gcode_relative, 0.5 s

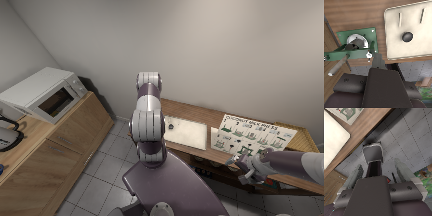R 321 -139 264, 0 0 -100, 0 -100 0, 94. L 277 440 156, 0 0 -100, 22 -98 0, 0. Base. Head 47 52. Camera -7 56 874, 42 45 -79, 73 -68 0

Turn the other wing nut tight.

T1 G91 G1 X0.3 Y0.1 Z-0.1
T2 G91 G1 X-19.7 Y1.6 Z-0.7
